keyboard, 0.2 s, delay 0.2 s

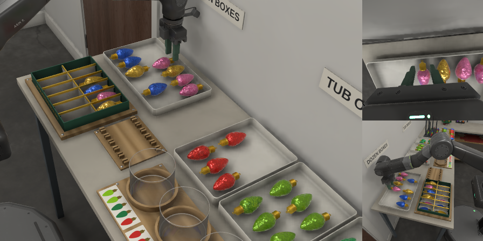R 6 911 1406, 0 100 0, 53 0 -85, 38. Base. Camera 1722, 3 66 75, 100 -4 0

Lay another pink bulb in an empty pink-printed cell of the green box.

> f5
